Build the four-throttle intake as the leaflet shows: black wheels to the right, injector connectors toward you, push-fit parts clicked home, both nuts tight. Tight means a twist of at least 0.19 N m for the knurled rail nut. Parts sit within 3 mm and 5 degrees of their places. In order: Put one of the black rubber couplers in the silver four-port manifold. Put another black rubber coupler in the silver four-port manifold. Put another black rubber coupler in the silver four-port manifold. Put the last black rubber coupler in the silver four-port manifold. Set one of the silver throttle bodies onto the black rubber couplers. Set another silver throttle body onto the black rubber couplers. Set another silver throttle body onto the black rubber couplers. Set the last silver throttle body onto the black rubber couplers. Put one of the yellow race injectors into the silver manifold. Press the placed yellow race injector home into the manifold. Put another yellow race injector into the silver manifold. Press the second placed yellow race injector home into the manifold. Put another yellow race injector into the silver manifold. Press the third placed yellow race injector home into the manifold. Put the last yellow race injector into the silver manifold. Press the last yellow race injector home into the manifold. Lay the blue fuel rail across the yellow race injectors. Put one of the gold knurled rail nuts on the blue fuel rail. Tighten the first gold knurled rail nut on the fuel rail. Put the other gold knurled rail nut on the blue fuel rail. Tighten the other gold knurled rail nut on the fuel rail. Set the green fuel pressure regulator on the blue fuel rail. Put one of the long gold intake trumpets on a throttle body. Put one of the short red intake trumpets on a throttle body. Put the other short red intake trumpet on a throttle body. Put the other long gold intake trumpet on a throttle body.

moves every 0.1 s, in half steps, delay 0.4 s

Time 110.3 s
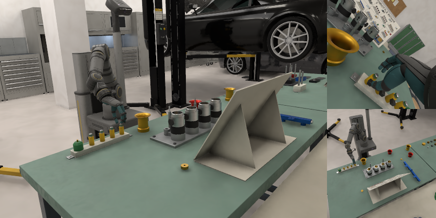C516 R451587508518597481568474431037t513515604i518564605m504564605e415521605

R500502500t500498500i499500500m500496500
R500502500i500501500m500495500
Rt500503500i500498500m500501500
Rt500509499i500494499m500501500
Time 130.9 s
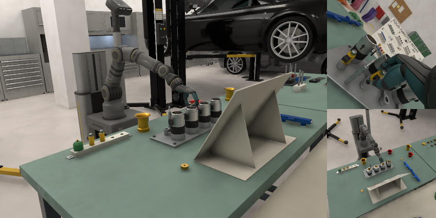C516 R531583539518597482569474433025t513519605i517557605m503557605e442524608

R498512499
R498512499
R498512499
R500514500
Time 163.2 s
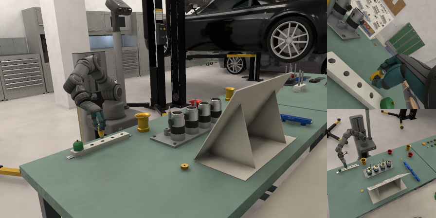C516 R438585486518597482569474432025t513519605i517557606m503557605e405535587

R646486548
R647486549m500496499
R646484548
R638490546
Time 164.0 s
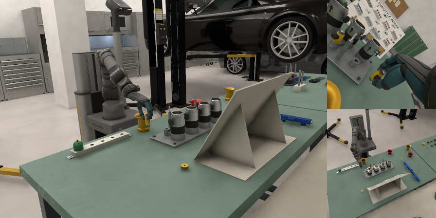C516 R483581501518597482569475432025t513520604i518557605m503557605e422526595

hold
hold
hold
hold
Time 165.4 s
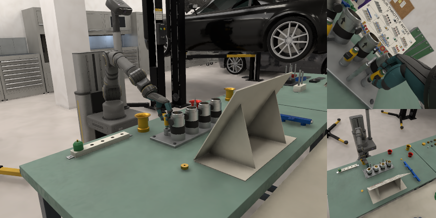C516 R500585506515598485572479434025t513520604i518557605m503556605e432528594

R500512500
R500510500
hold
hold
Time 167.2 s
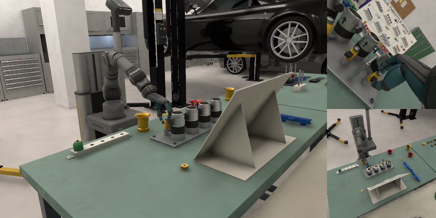C516 R499584506515598485573479435035t513515604i518563605m503563605e431528594

hold
hold
hold
R500500500
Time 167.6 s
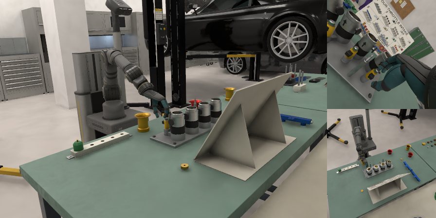C516 R496582508515598485573479435037t512514604i518564605m503564605e429526596

hold
R499504502
R497506501
R498510499
R500514500
R500516500
R500520500i499500500
R500524500
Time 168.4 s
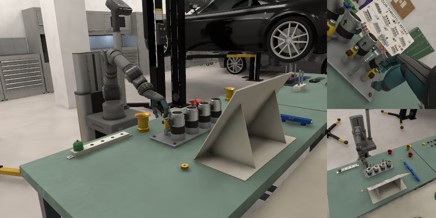C516 R495582508515598485573479435037t512514604i518564605m504564605e429526596

R501528498i499498500
R501530498i500496500
R501534498
R501538498i500497501
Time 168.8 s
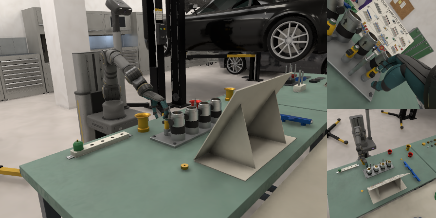C516 R495583508516598484572478435038t512514604i518566605m504564605e429526596

R502502497502500504500
Ri500496501
hold
hold
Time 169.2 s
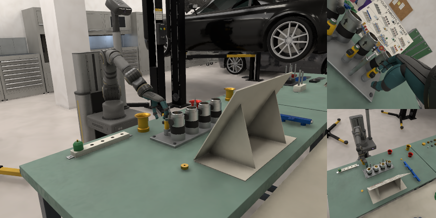C516 R495583508517597483572476435038t513514604i518565605m504564605e428526596

hold
hold
R497498501505500503500
R497490501i500499500
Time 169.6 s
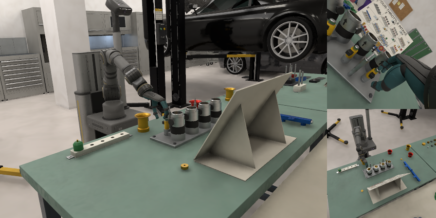C516 R495583508517597483572476435037t513514604i518563605m504564605e428526596

R498488499i500499500
R500490500i500501500
hold
Ri500502500
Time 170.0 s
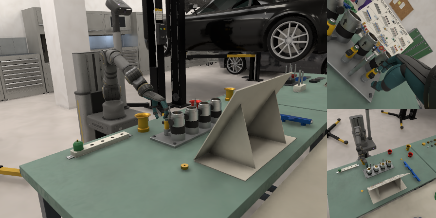C516 R495583508516597484572478435037t513514604i518563606m504564605e429526596

hold
hold
R500480500
R500456500
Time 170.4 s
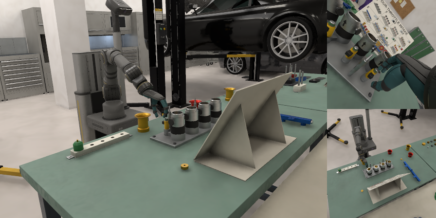C516 R495581508515598486573479434037t513514604i518562606m504564605e429526596

R500426500
R500406500
R500398500
R500406500
R498434499
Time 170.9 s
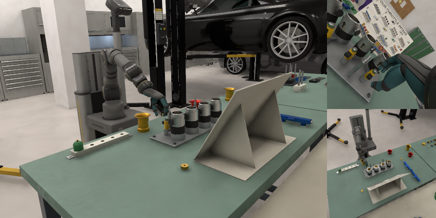C516 R495579508515598486573479434038t513514604i518564606m504564605e429526597

R500464500
hold
hold
hold
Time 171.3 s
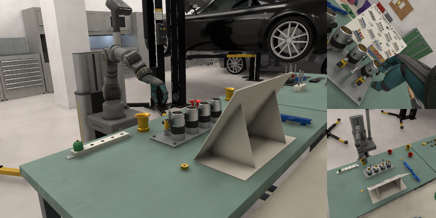C516 R495564508515598485573479434038t513514604i518564606m504564605e430525598

hold
hold
hold
hold
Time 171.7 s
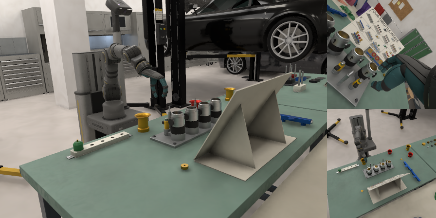C516 R495560508515598486573479434038t513514604i518564606m504564605e430525598

R498500499
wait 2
B501502500
B506507500
B513514500
B519521500
B525528500
B531534500
B536540500
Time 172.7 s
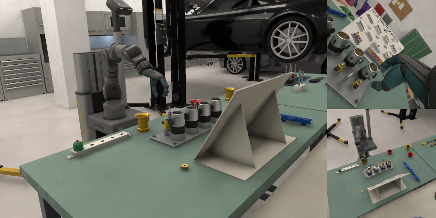C516 R497559508515598486573479434038t513514604i518564606m504564605e432525599

B539544500
B542548500
B545550500
B546552500
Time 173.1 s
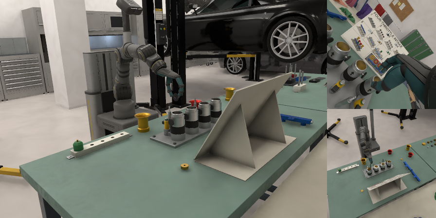C516 R514560509515598486573479434038t513514604i518564606m504564605e447525600

R501500498 B546552500
B546551500
B544549500
B541546500
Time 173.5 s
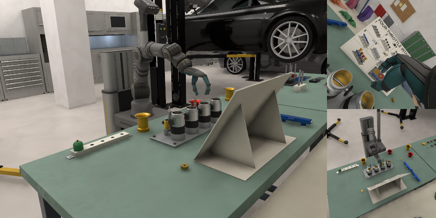C516 R542560511515598486573479434038t513514604i518564606m504564605e474525601

B537542500
B533537500
B528531500
B522524500
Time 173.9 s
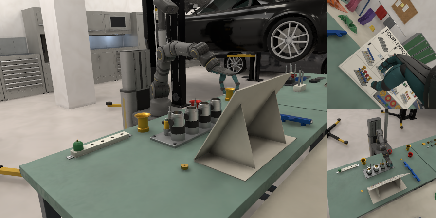C516 R571560513515598486573479434038t513514604i518564606m504564605e503525603

B516517500
B509510500
hold
hold
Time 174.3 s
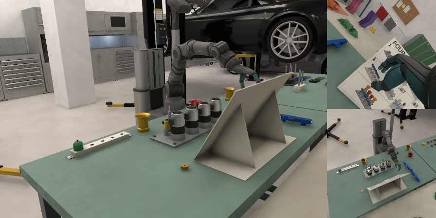C516 R592560514515598486573479434038t513514604i518564606m504564605e525525605

hold
hold
hold
R514510513499488502500t500501500
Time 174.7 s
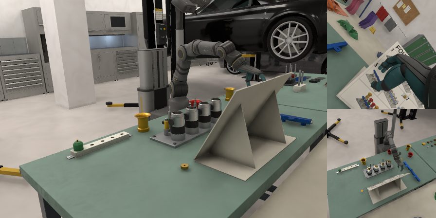C516 R596560515515598486573479434038t513514604i518564606m504564605e531525605

R529520529499476506500
R550534545497456510500
R562542557496440511500
R566546562495430513500
R565546563492424514500
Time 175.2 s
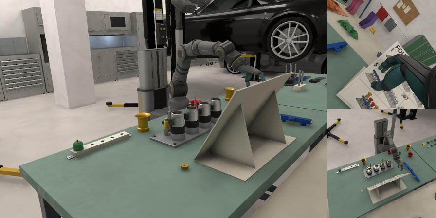C516 R596560515515598486573479435038t513514604i518564606m504564605e531525605

R564544561490422513500
R562542560490420513500
R561542559488420512500
R559542558487420511500
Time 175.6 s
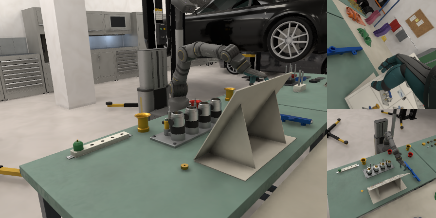C516 R605566523513598487589483458037t513515604i518564606m504564605e532526603

R560544560486420508500
R560546560484420507500
R563550562484422504500
R563550562485426503500
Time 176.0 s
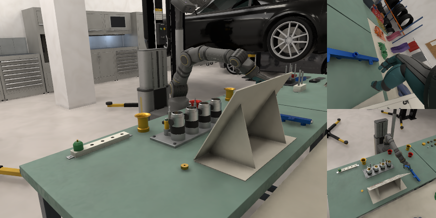C516 R615573532511599487599489500037t513515604i518564606m504564605e535532597

R547540546490446501500
hold
hold
hold
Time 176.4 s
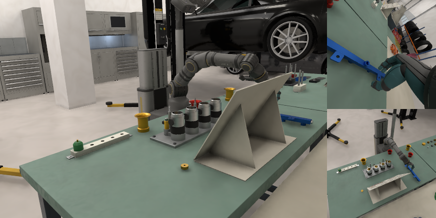C516 R624580542513598483590496543037t513515604i518564606m504564605e542539592

hold
hold
R507502509498494499500
R513508517497488501500
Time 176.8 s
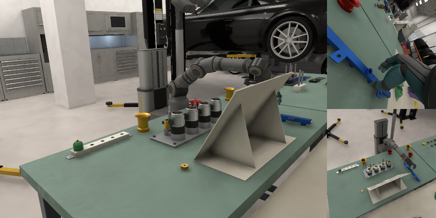C516 R630585548516597482578498563037t513515604i518564606m504564605e548545590

R515522518496482500500
R511530513496482500500
R506528506
hold
hold
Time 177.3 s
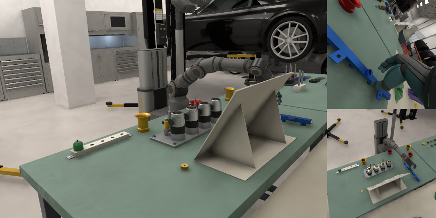C516 R631586549517597482576499565037t513515604i518564606m504564605e548545591

R500502500500498500500
hold
hold
R498498499
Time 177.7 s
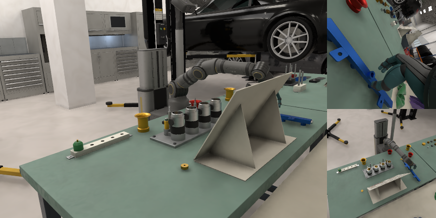C516 R633589550518597482571500571037t513515604i518564606m504564605e549547590

R498500499
R498506499
R498514499
R498524499
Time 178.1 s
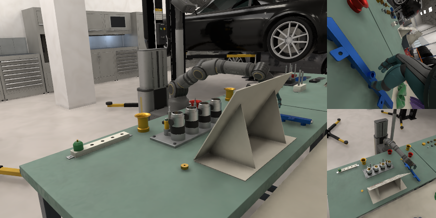C516 R633590550519597482570500572037t513515604i518564606m504564605e550547590

R498532499
R498538499
R500538500t500503500i500496500m500497500
R500530500t500505500i500494500m500495500
R500522500i500494500m500495500
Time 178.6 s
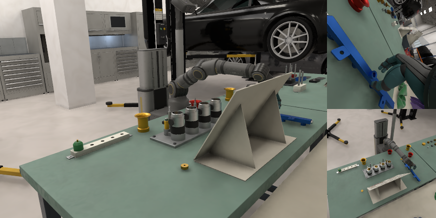C516 R633592550519597482570500572037t513515604i518564606m504564605e549547590

Rt500504500i500494500m500494500
Rt500504500i500494500m500494500
Rt500504500i500494500m500494500
Rt500504500i500497500m500494500
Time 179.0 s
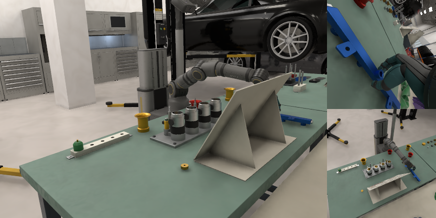C516 R633598550519597482570500572032t513517604i518561606m504562606e549548589

Rt500504500i500499499m500494499
Rt500503499i500496499m500499499
Rt500507498i500493498m500498498
Rt501512497i500490498m500497498
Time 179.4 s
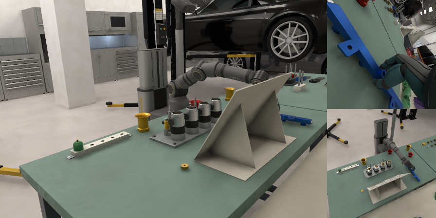C516 R633599550519597482570500572021t513521604i518555606m504555606e549548589

Rt501512497i500490497m500496498
Rt501512497m500495499
R498496499500502500500
R495480501500504500500
R485462505500508500500i499491497
R465438516500514500500
R442422528500522500500
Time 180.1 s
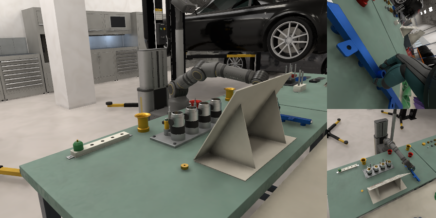C516 R633599550519597482570500572018t513523604i518553606m504553605e549548589

R421410540500530500500
R405406547500536500500
R399406550500542500500
R395410549502546501500
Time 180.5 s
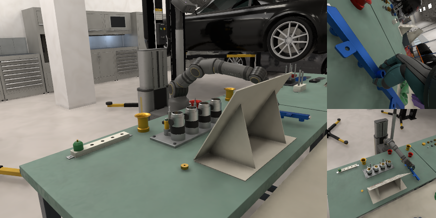C516 R630594551518597481573500568018t513523604i518552606m504553606e546544590

R396416543502548501500
R399426534502548501500
R398436519502546501500
R396444507502546501500
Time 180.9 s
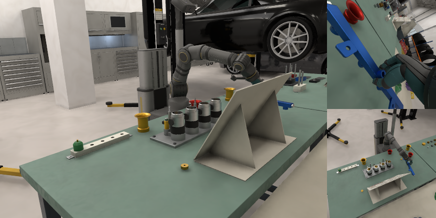C516 R616579558514596477585500552018t513523604i518552606m504553606e532527603

R393454493502546501500
R391462480502546501500
R386474466500548500500
R382484452500550500500
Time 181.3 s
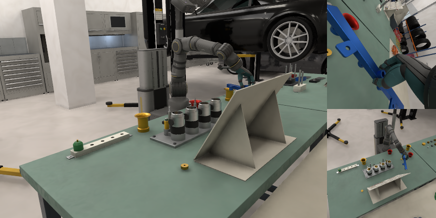C516 R599568563508596475596500529018t513523605i518552606m504553606e525517625

R378492440500554500500
R374496433500556500500
R372500430502558501500
R371500427499556502500
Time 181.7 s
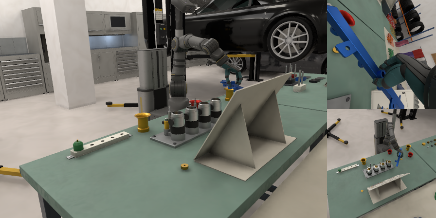C516 R582563560501596474600499503018t513523605i518552606m504553606e525515639

R370502426499554502500
R370502426499552502500
R371506427500550500500
R373510428500546500500
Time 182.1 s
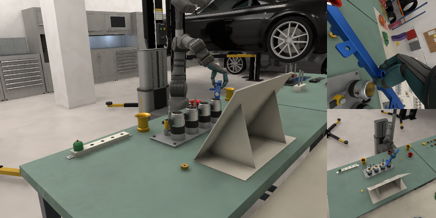C516 R562562550494597475596499473018t513523605i518552606m504553606e525515643

R383518434500540500500
R397526442499534502500
R424538456499526502500
R450542471499518502500
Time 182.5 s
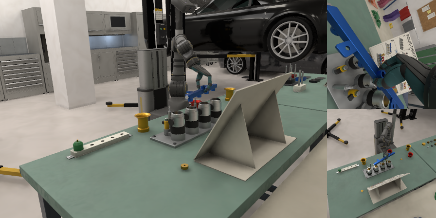C516 R541563538487597478585499447018t513523605i518552606m504553606e523515639

R474534485
R488518493500506500500
hold
hold
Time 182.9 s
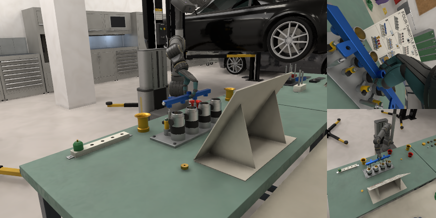C516 R527567530483597480575499434018t513523605i518552606m504553606e520515632

hold
hold
R503500499
R504502498501498498500
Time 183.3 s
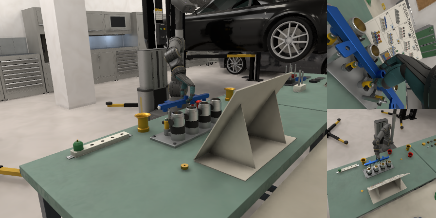C516 R523571528482597481572499430018t513523605i518552606m504553606e519515631

R506506497502498497500
R507506495503498495500
hold
hold
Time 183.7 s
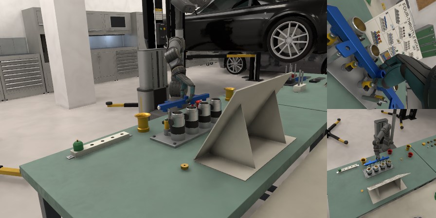C516 R523572528482597481572499430018t513523605i518552606m504553606e519515630

R501498498
hold
hold
hold
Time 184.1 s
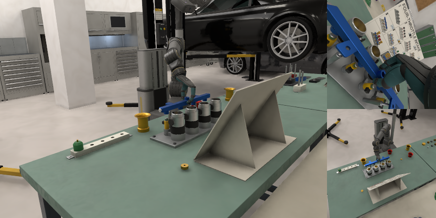C516 R524573528485597482572499431018t513523605i518552606m504553606e519516629

R500500500
R501502498499500502500
R501506498
R503508499
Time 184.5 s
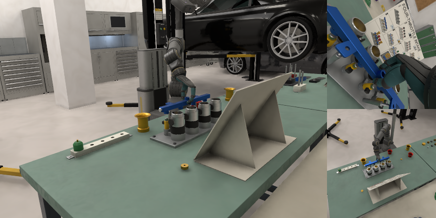C516 R524573528485597482572499431018t513523605i518552606m504553606e519516629

R502510501
R502512501
R500512500
R500512500
